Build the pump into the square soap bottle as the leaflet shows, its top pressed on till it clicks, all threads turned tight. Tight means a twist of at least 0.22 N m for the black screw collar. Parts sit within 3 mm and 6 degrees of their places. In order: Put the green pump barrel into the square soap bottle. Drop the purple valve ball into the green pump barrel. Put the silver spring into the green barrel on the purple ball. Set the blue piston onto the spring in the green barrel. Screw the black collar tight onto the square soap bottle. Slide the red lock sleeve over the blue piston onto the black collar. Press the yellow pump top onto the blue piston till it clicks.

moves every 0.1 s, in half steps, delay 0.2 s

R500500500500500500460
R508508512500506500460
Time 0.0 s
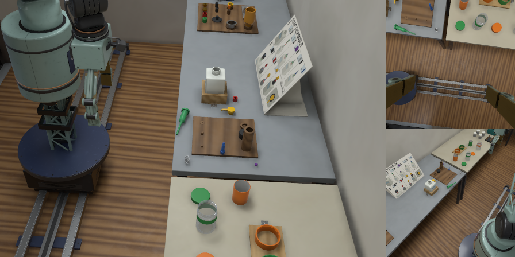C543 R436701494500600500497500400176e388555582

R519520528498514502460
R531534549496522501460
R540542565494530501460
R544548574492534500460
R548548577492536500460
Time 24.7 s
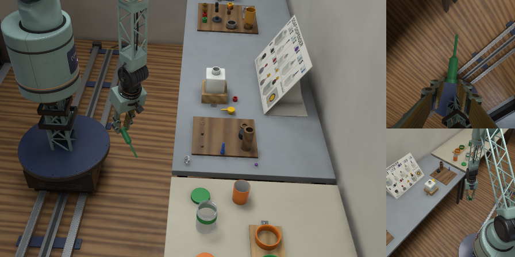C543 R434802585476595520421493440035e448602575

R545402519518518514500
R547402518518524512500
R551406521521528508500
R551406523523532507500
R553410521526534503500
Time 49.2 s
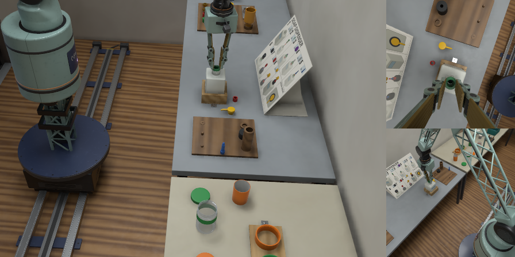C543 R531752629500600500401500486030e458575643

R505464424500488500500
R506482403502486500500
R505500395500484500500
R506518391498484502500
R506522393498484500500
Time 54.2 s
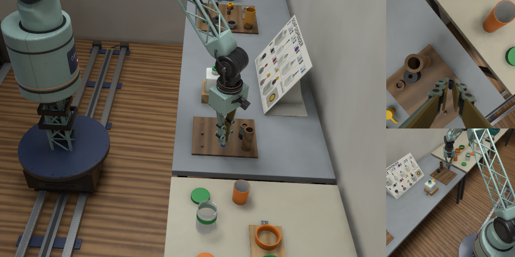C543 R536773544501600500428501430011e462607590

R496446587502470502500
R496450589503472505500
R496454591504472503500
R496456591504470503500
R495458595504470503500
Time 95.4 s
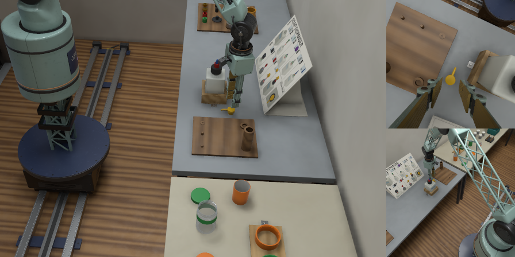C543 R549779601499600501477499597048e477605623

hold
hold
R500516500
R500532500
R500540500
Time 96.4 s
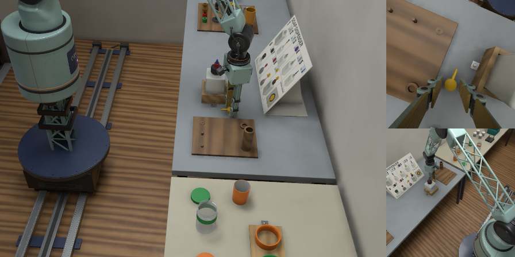C543 R549790601500600500477500597048e480612622

hold
R500500500500498500475
hold
R500500500500500500500
hold
hold
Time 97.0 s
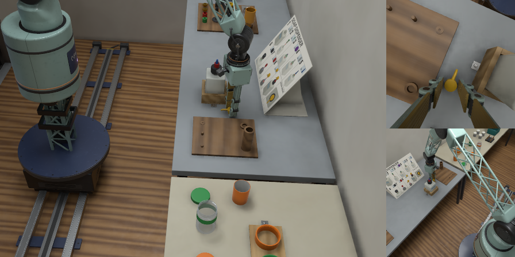C543 R549790601500600500476500597035e480612622

hold
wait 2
R500476500
R500450502
R497422505
R496410507
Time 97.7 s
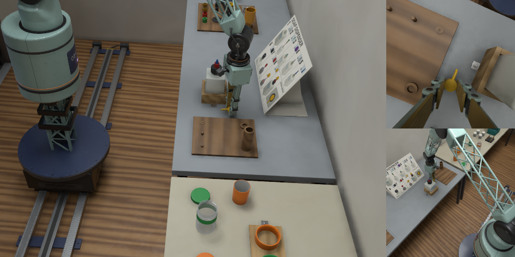C543 R549787601500600500477500597032e478608623

R491402513
R488402518
R485406525
R481408533
R478410538
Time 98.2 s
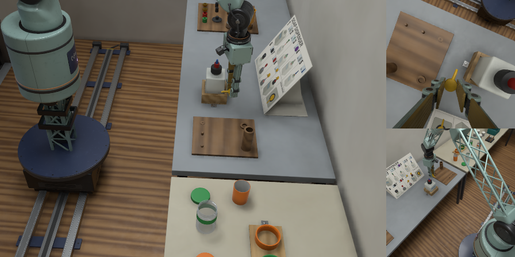C543 R547762604501600500477501597032e467589628

R475414544
R469422553
R465434562
R462456568
R460478565
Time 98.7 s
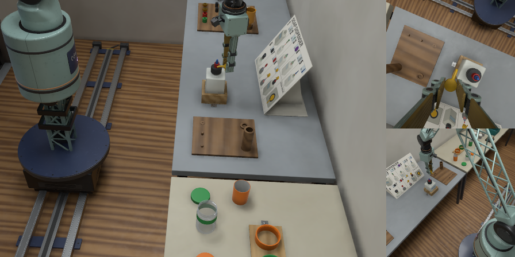C543 R540739616501600499477501597032e454572638

R471500551
R481510533
R493512515
hold
hold
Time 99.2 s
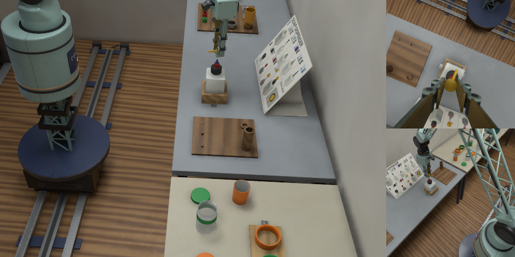C543 R532735629500600499477501597032e450567645

R498514500500502500500
R500524500
R500526498500502500500
R500518500
R500516500
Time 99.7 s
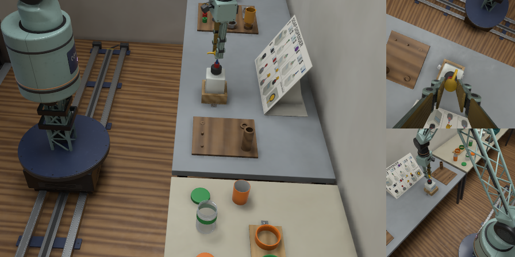C543 R532739629500600500478500597032e452569644

R500514500
R500508500
hold
hold
R500504500
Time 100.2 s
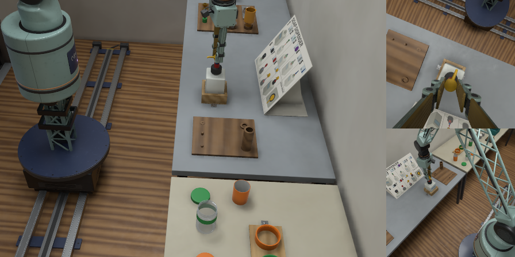C543 R532742629500600500478500598032e454571644

R500508500
R500512500
R500514500
R500518500
R498522500
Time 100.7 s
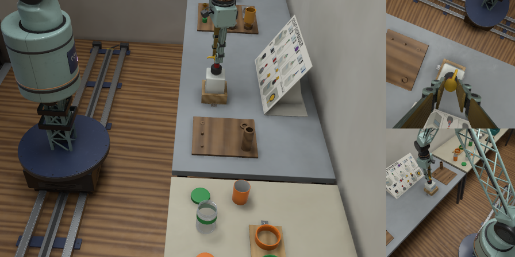C543 R532743629500600500478500598032e454571644

R498524500
R498526500500500500500
hold
R498526502
hold
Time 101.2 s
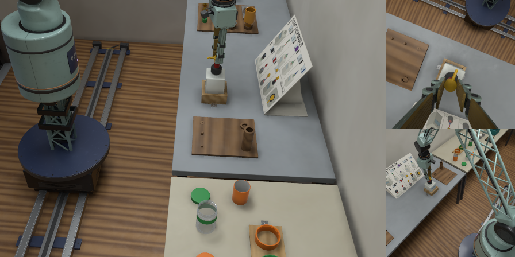C543 R532744629501600500478500598032e454571644

hold
R498518502
R498512502
R498504502
R498498502
R498492502
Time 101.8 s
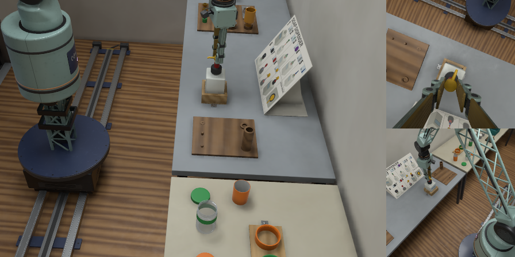C543 R532743629501600500478501598032e454571644

R500488500
hold
hold
hold
hold
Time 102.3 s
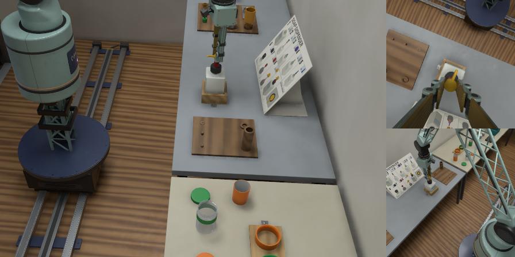C543 R532742629500600500478500598032e453570644

R498502500
R498506500
R500508500
R502508500
hold
R500502500500500500524
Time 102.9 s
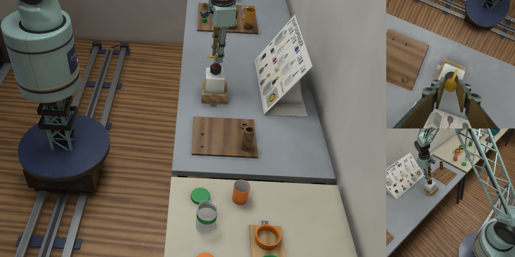C543 R532743629500600500478500598032e454571644

hold
hold
hold
hold
hold
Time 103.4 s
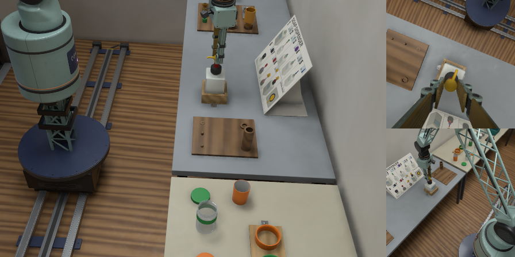C543 R532744629500600500478500598049e454571644

R500496500
R500476500
R498450502500500500524
R485420503
R473404505
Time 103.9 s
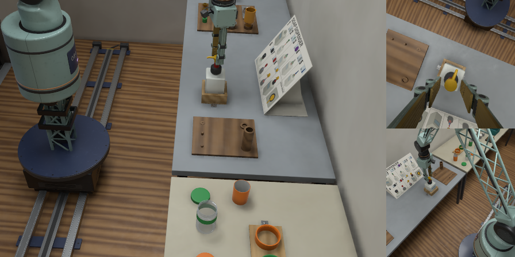C543 R532740629500600500478500598056e451568644

R460402508
R453412509
R458432508
R468452506
R485478503
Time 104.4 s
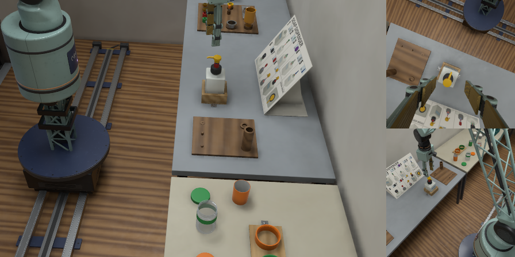C543 R522716631502600500478501598080e432553648

hold
hold
hold
hold
R500500500
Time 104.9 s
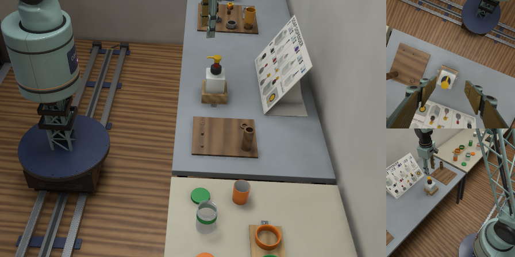C543 R519711632500600500478500598080e430551648

hold
hold
hold
hold
hold
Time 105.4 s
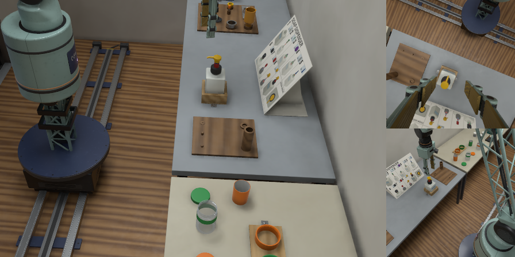C543 R519711632500600500478500598080e430551648

hold
hold
hold
hold
hold
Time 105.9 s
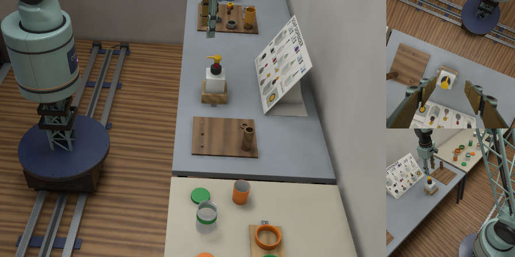C543 R519711632500600500478500598080e430551648

done
